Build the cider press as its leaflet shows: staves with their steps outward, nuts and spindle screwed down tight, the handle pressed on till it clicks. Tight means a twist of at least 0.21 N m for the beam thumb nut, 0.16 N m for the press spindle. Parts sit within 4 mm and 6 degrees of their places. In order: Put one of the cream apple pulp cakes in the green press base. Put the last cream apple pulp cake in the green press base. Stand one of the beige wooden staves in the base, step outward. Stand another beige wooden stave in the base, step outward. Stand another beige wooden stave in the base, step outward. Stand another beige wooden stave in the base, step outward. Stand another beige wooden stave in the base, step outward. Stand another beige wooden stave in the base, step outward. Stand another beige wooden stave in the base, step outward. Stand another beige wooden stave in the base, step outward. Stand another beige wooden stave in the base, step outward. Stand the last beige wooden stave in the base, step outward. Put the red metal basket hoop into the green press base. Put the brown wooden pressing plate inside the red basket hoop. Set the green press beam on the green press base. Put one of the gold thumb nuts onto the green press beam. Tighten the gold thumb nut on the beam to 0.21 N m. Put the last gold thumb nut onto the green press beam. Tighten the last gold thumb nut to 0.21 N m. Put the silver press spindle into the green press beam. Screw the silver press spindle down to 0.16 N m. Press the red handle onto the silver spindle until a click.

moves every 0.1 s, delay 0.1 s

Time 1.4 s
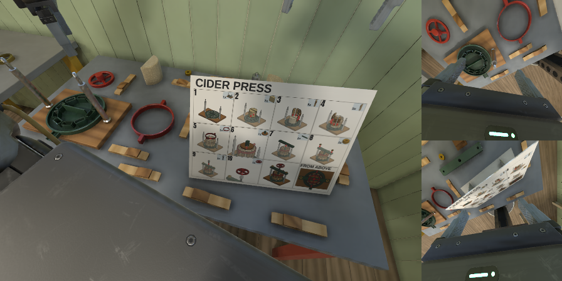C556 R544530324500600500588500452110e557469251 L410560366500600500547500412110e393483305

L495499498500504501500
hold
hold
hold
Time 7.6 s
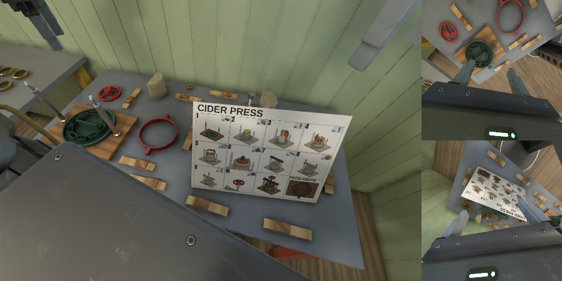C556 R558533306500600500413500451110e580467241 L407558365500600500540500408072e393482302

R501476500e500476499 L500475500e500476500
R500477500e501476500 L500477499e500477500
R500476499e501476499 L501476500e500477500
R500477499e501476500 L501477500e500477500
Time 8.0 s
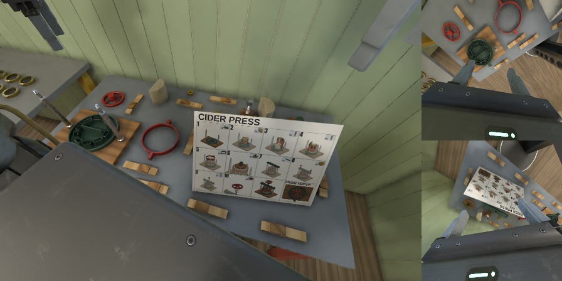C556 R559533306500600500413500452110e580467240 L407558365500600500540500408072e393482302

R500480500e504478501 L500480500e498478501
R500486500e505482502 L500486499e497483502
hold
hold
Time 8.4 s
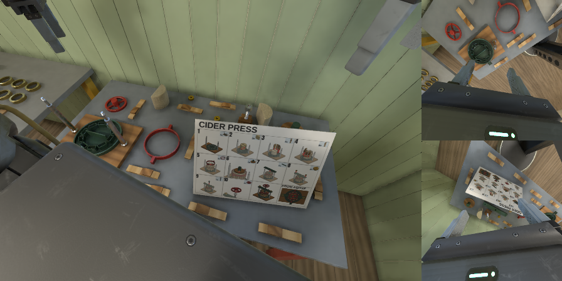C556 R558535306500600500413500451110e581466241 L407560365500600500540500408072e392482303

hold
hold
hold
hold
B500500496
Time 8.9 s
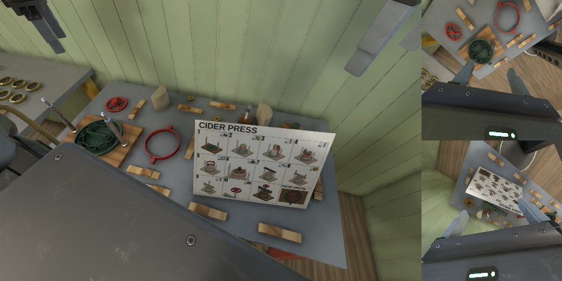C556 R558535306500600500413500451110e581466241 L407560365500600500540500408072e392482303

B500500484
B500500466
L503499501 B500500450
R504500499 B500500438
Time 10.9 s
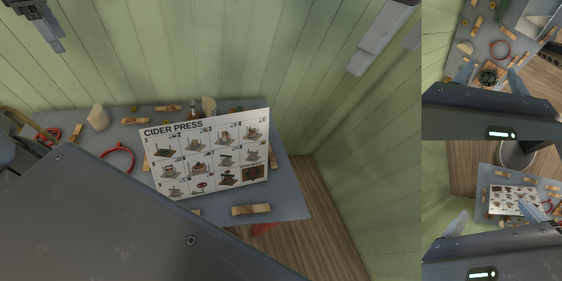C556 R559535306500600500413500451110e581466241 L407560365500600500540500408072e392482303

R501500500
R501500500 L497500500500498499500
L477501499501487496500
L454503498502475492500
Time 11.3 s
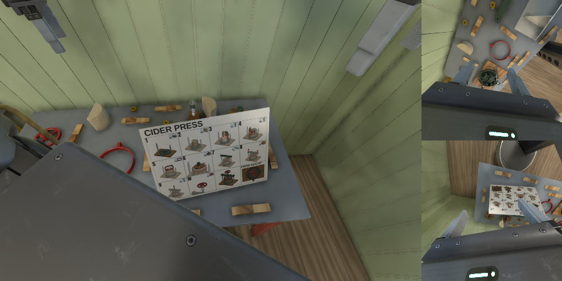C556 R558535306500600500413500451110e580466241 L406560365501600500542500409072e390483302

L438508497502470489500e465523481
L435514495502473487500e469522481
L438521494502479487500e471524483
L442526493502483488500
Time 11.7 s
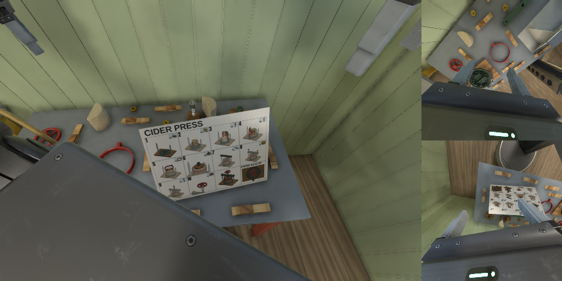C556 R558535306500600500413500451110e581466241 L388562364513599504568495427072e381489297

L447532492502489489500
L449537491503495490500
L452543489505503491500
L455547488507510492500
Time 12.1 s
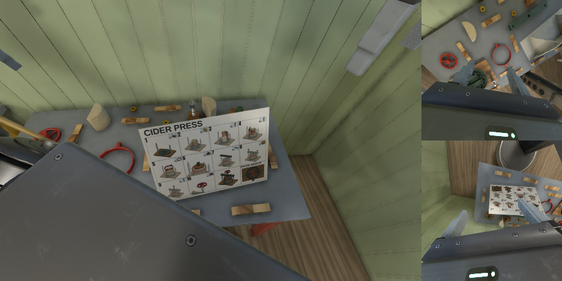C556 R558535306500600500413500451110e581466241 L366573361528596510577484438072e370501293

L461552489509517494500
L466554490512523497500
L474553492514530500500
L480550494516534502500
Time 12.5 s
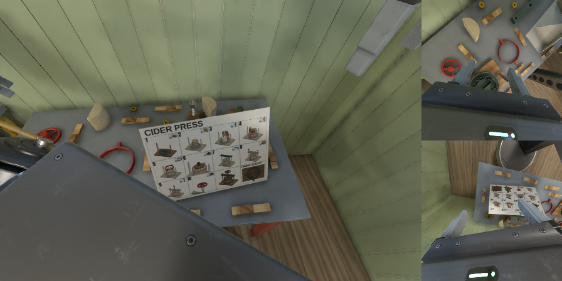C556 R558535306500600500413500451110e581466241 L351593357539591514562485423072e364514294

L486545495516536504500
L490543495515535505500
L493543494
L497544494500504502500
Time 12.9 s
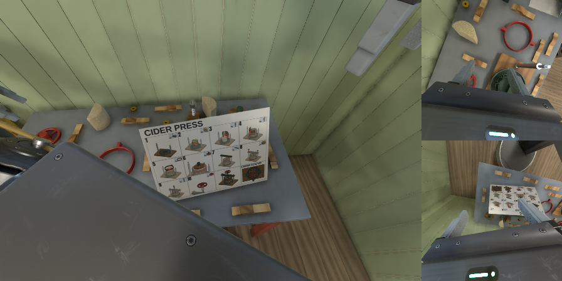C556 R558535306500600500413500451110e581466241 L344613355543589513517507402072e361526299

L506539499490484499500
L515533505484472496500
L523529513480467494500
L526531518479466493500
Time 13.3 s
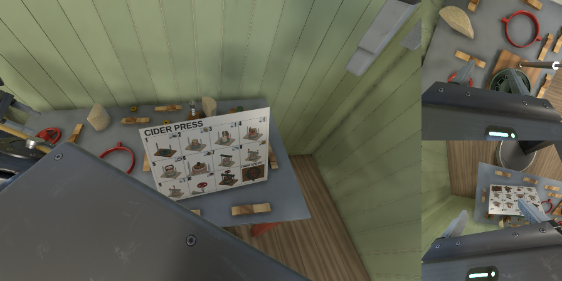C556 R558535306500600500413500451110e581466241 L346626355542590511532497405072e359534301

L527532521479466494500
L525530522479466495500
L519523520480465497500
L514517518480465500500
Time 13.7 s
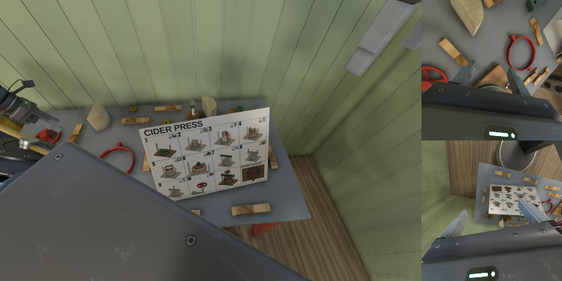C556 R558535306500600500413500451110e581466241 L356637362546589506568470433072e362546310

L508509515481465504500
L506506514482468506500
L503503515488479508500
L505502517492493508500
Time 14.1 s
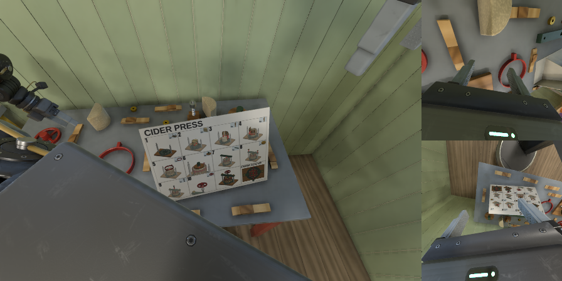C556 R558535306500600500413500451110e581466241 L360643369539592503591461484072e367556319

L507501518495502509500e524514531
L513495530497504513500e522502529
L514488544499503520500e521490526
L521482555500496523500e527486530
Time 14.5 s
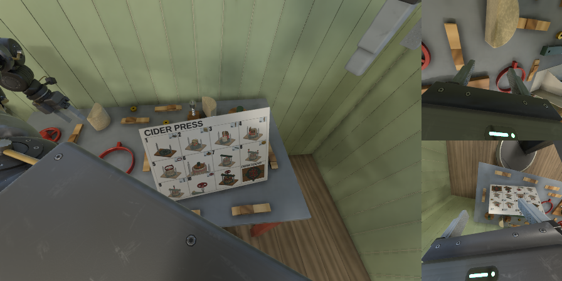C556 R558535306500600500413500451110e581466241 L363642378526597498596474487072e376559330

L526482556501488523500e529483529
L521486541502487517500
L510493520
R499500499
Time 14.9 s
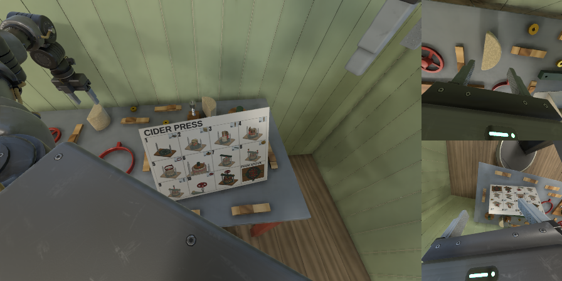C556 R558535306500600500413500451110e580466241 L370636395502600500600498497072e383555338

hold
hold
L501500501500500500500
L501501501
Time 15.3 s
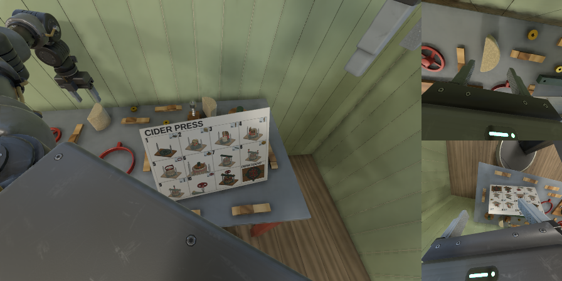C556 R558535306500600500413500451110e581466241 L371636396500600500600500499072e385554339

L500514500
L498529498e503511503
Re500500500 L498538498e506514504
L499537499
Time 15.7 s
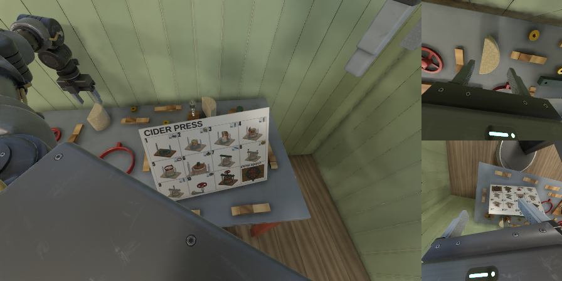C556 R558535306500600500413500451110e581466241 L371641396500600500600500499072e385557340

L501529500500500500500
L500521500
L500512500
hold
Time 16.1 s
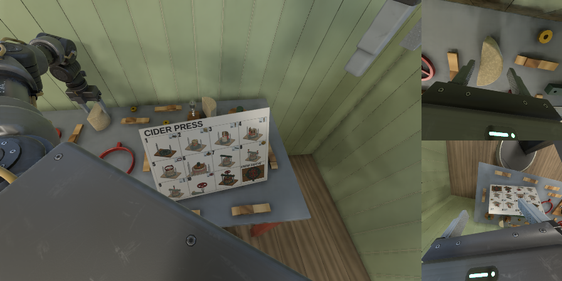C556 R558535306500600500413500451110e581466241 L371653396500600500600500499072e388562341

hold
hold
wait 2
L499500500
hold
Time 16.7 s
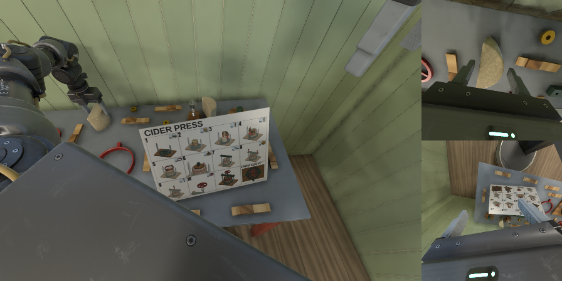C556 R558535306500600500413500451110e581466241 L370655396500600500600500499072e388563341

hold
L500500500
hold
hold
L500500500500500500494
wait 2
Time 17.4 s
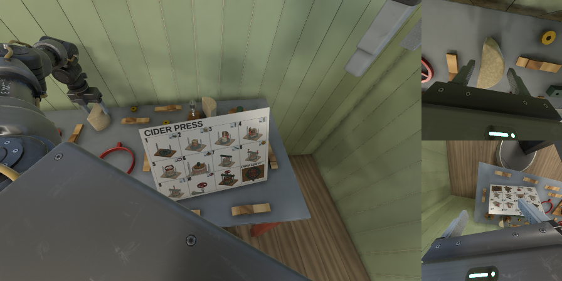C556 R558535306500600500413500451110e581466241 L370655396500600500600500499072e389563342

L500499500500500500494
hold
L501499500500500500494
hold
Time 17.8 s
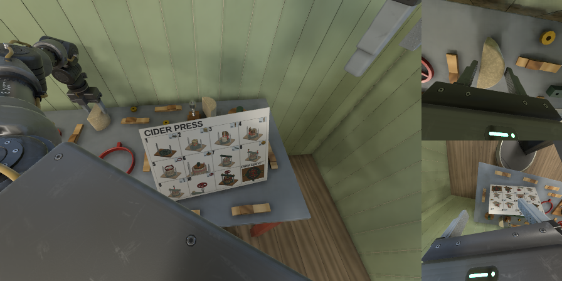C556 R558535306500600500413500451110e581466241 L370655396500600500600500499055e389563342

L500500500500500500494
hold
L500500500500500500494
hold
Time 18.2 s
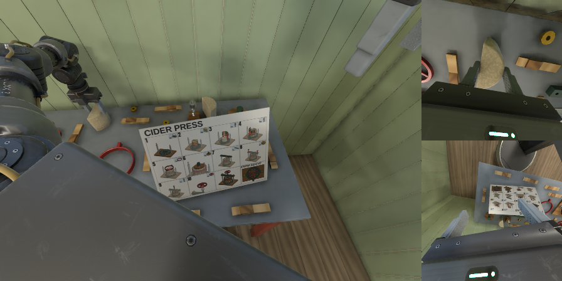C556 R558535306500600500413500451110e581466241 L370655396500600500600500499050e389563342

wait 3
L498483496500503500500
L495467489501508500500
L487460472502518499500
L480467455503527498500
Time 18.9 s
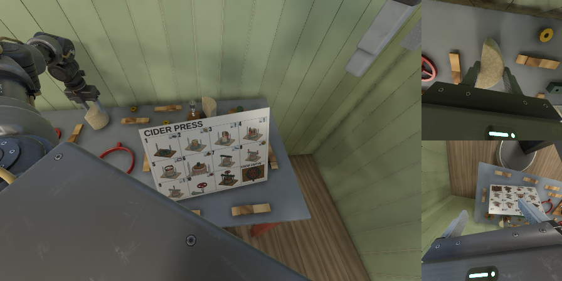C556 R558535306500600500413500451110e581466240 L369650394500600500600500495050e385559338

L474477442503532498500
L472484438502531499500
L473489437500530500500
L474488437499529500500
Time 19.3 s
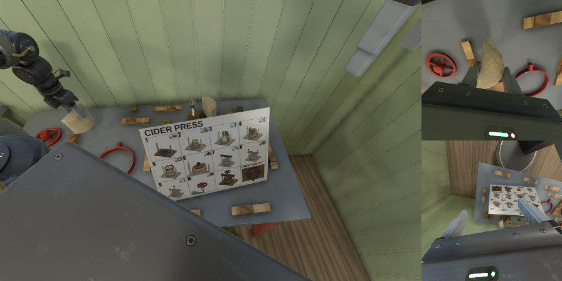C556 R558535306500600500413500451110e581466241 L361640376502600504591500459050e365553317

Re499500500 L475486438500528500500e477482443
L474484437500527501500e482469443
L474482437500527501500e489457449
L475481438500527501500
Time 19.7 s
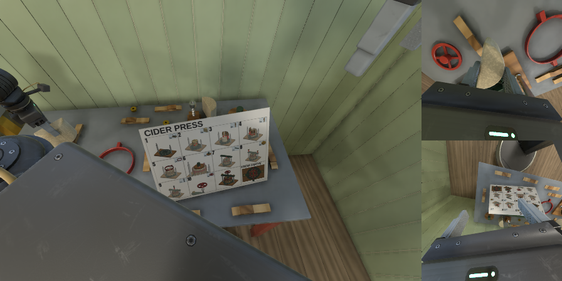C556 R558535306500600500413500451110e581466241 L349635349502600502567500425050e354543289

L476482439500527501500
L476484439499528501500
L475489438499530502500
L477496441499531502500e503482459
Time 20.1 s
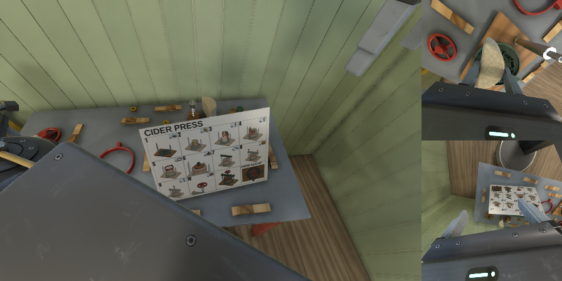C556 R558535306500600500413500451110e581466241 L341630329502600501540501408050e353533275

L483510455499524502500
L491520475499515501500
L496519491
L499509498
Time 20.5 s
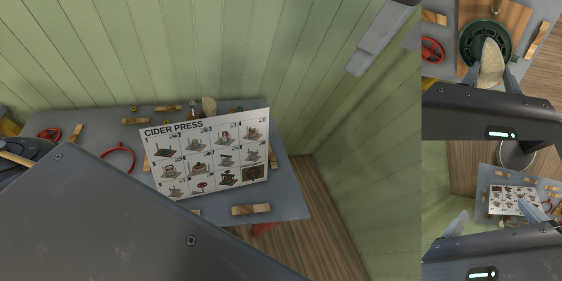C555 R558535306500600500413500451110e581466242 L334632312500600500509500400050e354530264

hold
hold
hold
hold
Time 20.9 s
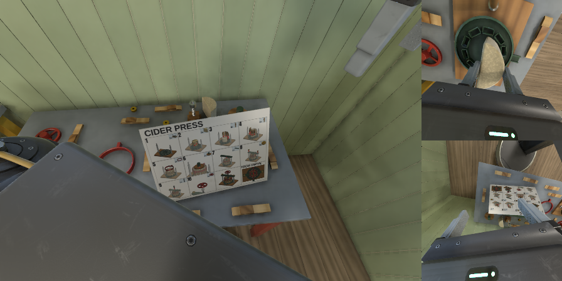C556 R558535306500600500413500451110e581466241 L334635311500600499507499400050e354531264

L499503499501501500500
L498509498501501501500
L498512497
L499513498
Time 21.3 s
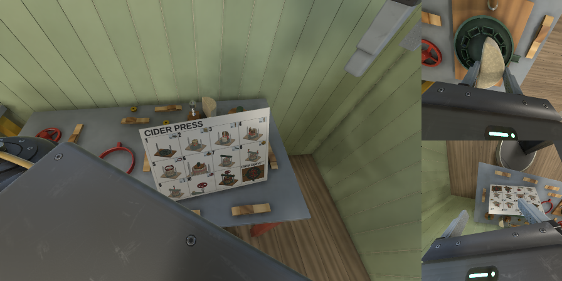C556 R558535306500600500413500451110e581466241 L333637311499600500506500400050e353533263

L500512499
L501512500
L501511500
L501509500
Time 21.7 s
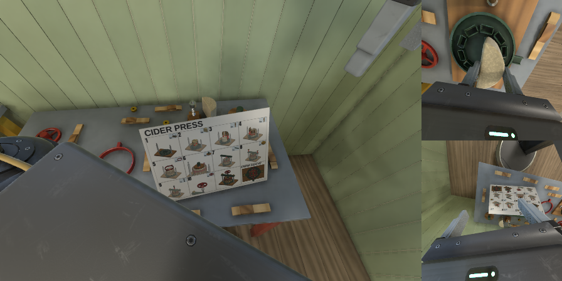C556 R558535306500600500413500451110e581466241 L333643310499600500506500400050e353536265

L500505500
hold
hold
hold
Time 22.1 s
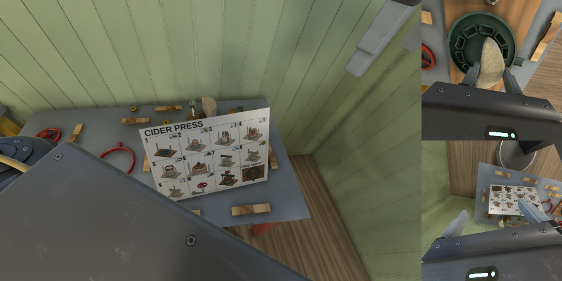C556 R558535306500600500413500451110e581466241 L333645311499600500506501400050e353537265

L501503499
L501508498
hold
hold
hold
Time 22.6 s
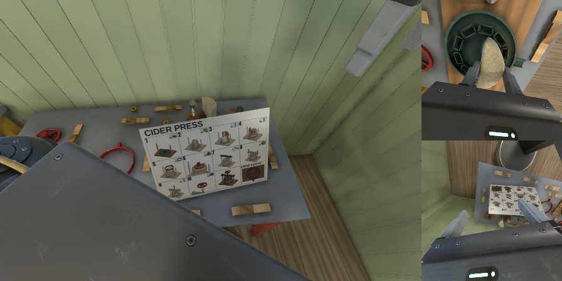C556 R558535306500600500413500451110e581466241 L333648310499600500506500400050e352538266

L501499500
hold
hold
L500499500500500500516
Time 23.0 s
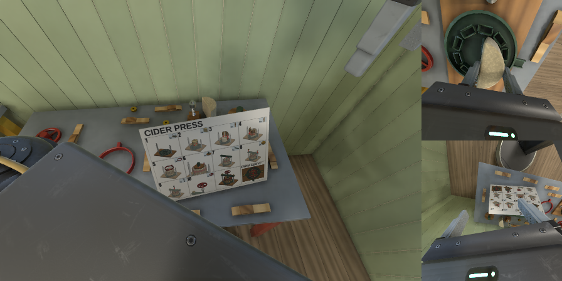C556 R558535306500600500413500451110e581466241 L333648310499600500506500400050e352538266

hold
hold
L501500500
hold
hold
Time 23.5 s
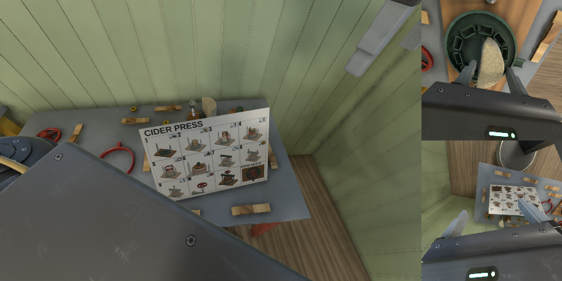C556 R558535306500600500413500451110e581466241 L333648310499600500506500400066e352538266

hold
L504481505500502499506
L510465512500504498500e503483499
L523463527499509497500e503484510
L535475540499513496500
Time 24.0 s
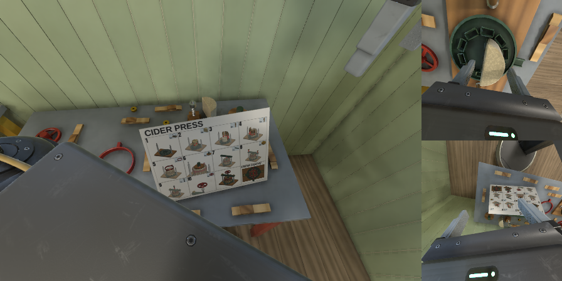C556 R558535306500600500413500451110e581466241 L334642312500600501504500400072e353535266

L543489551499515494500
L546497553500515494500
L549502550500514494500
L552502545501513496500
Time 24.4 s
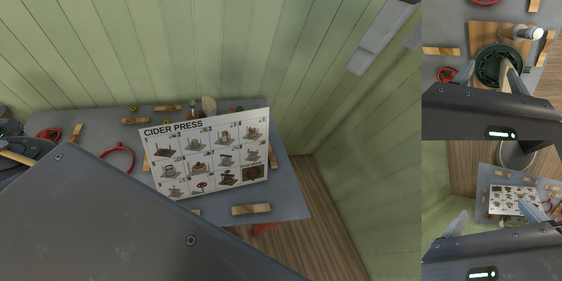C556 R558535306500600500413500451110e581466241 L351635331507600499484500401072e354534281

L556503541501512496500e504518536
L558503538502511497500
L560504536502511497500
L560504534501511498500
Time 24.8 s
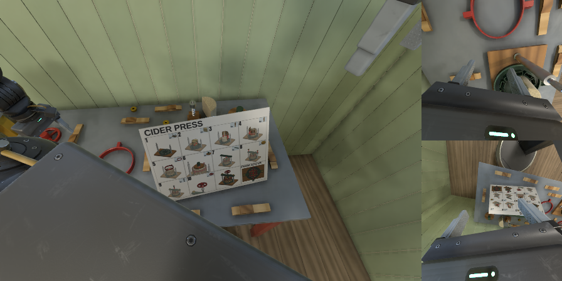C556 R558535306500600500413500451110e581466241 L370636345511599499470502405072e355540292

L561504533501511498500
L561503534501510498500
L561502533501510498500
L561501532501511499500
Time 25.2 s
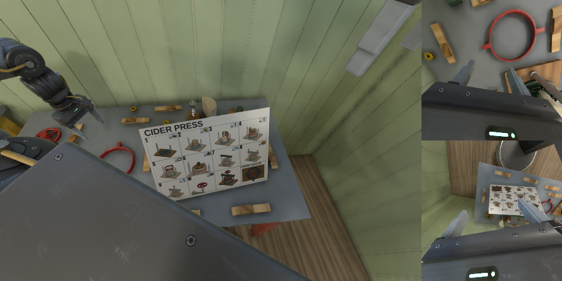C556 R558535306500600500413500451110e581466241 L395638360514599498456505410072e362549311

L562499532501511500500
L561498531500511501500
L562497531500511502500e542517552
L561496530500511502500e546507550
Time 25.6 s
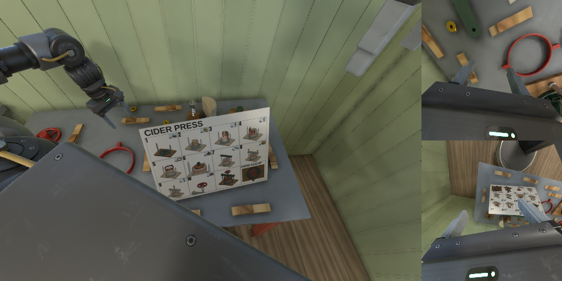C556 R558535306500600500413500451110e581466241 L419637372514599497443505418072e375558330

L561494531500511503500e552494550
L560494529500511503500e555485547
L561494529500511503500e560477544
L561494529500512503500e565474539
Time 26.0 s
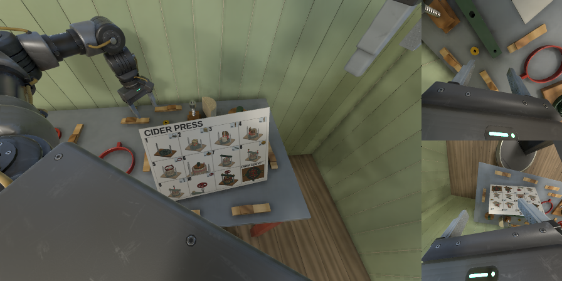C556 R558535306500600500413500451110e581466241 L439636382510599495433503426072e391556344

L562494529501512503500e571471534
L561494529501511503500e573473528
L561494528502511503500e576481522
L561496528502511503500
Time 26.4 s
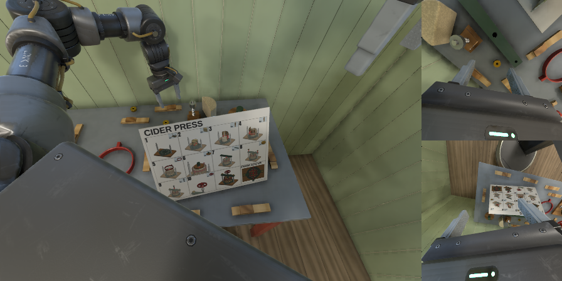C556 R558535306500600500413500451110e581466241 L462634392505600494422500437072e417546357

L562498526503512503500
L563501526503512503500
L563508524504512502500
L560514522504511501500
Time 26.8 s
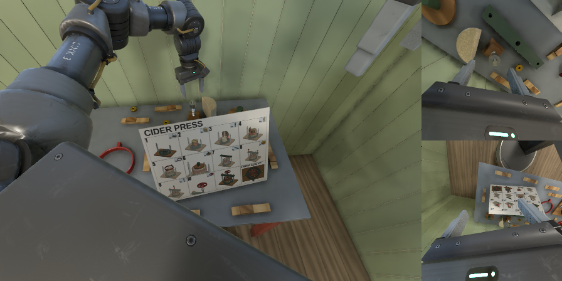C556 R558535306500600500413500451110e581466241 L489633404500600496413498451072e456545361

L540512514504507500500
L518506506
hold
hold
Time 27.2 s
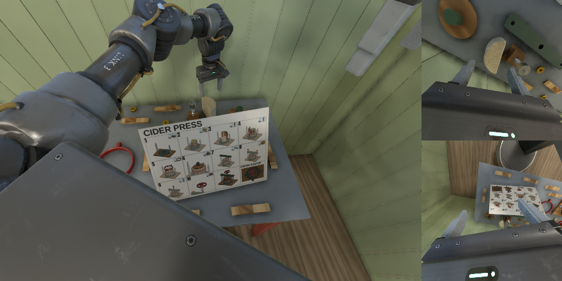C556 R558535306500600500413500451110e580466241 L502636409499600500409500459072e469549359

hold
hold
hold
L501501500
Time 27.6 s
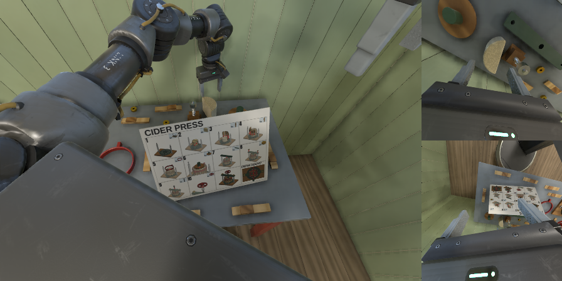C556 R558535306500600500413500451110e581466241 L502637409500600500409500458072e469549359

hold
hold
hold
hold
